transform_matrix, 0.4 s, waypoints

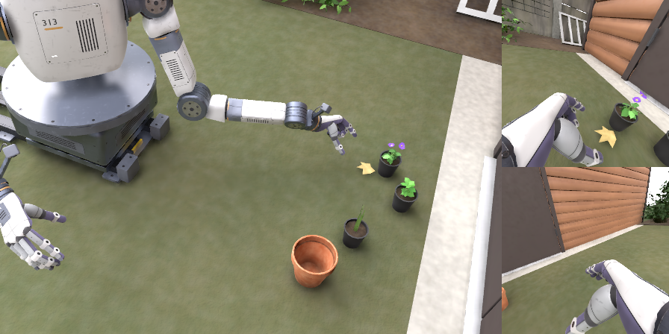R 625 -138 324, 25 69 -68, 97 -17 18, 96, tips 15 -12 123, 21 106 124, 4 106 125, -13 107 122, -28 104 102. L 379 773 85, 62 46 -64, 60 -80 0, 57, tips 15 3 124, 15 -96 126, 6 -43 75, -10 -40 66, -22 -39 59. Base. Camera 1319 -40 1264, -60 29 -75, 37 93 7
right matrix: -0.008 0.969 0.249 0.625 0.702 -0.172 0.692 -0.138 0.713 0.180 -0.678 0.324; gripper: 0.096; thumb: 0.015 -0.012 0.123; index: 0.021 0.106 0.124; middle: 0.004 0.106 0.125; ring: -0.013 0.107 0.122; little: -0.028 0.104 0.102
left matrix: 0.513 0.596 0.618 0.379 0.384 -0.803 0.456 0.773 0.768 0.003 -0.641 0.085; gripper: 0.057; thumb: 0.015 0.003 0.124; index: 0.015 -0.096 0.126; middle: 0.006 -0.043 0.075; ring: -0.010 -0.040 0.066; little: -0.022 -0.039 0.059
base: 0.000 0.000 0.000

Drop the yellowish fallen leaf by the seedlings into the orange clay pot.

right matrix: -0.008 0.969 0.249 0.625 0.702 -0.172 0.692 -0.139 0.713 0.180 -0.678 0.325
left matrix: 0.513 0.596 0.618 0.408 0.384 -0.803 0.456 0.796 0.768 0.003 -0.641 0.054; thumb: 0.015 0.003 0.125; index: 0.016 -0.096 0.126; ring: -0.010 -0.040 0.065
